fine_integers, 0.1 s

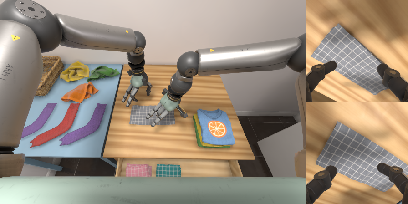R 459 -66 892, 8 14 -99, -62 78 6, 63, tips 0 -41 145, 23 103 129, 0 40 146, -23 101 131. L 557 61 893, -21 -6 -98, 61 -79 -8, 63, tips 0 41 145, 23 -103 129, 0 -40 146, -23 -102 129. Base. Head 0 54. Camera 129 -1 1443, 58 0 -82, 0 -100 0
45936,-6596,89241,-9792,28503,1656,6305,0,-4114,14486,2303,10257,12879,0,3962,14635,-2303,10088,13078,55724,6113,89344,-29442,-10095,3436,6322,0,4137,14498,2303,-10254,12920,0,-3954,14641,-2303,-10232,12882,0,0,0,10,9499

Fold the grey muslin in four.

45463,-5337,88663,-7894,28982,1367,6344,0,-4127,14483,2303,10205,12946,0,3999,14638,-2303,10319,12852,55348,4999,88860,-29990,-8256,3346,6402,0,4218,14501,2303,-10160,12979,0,-3992,14644,-2303,-10240,12874,-9,-4,0,26,9502
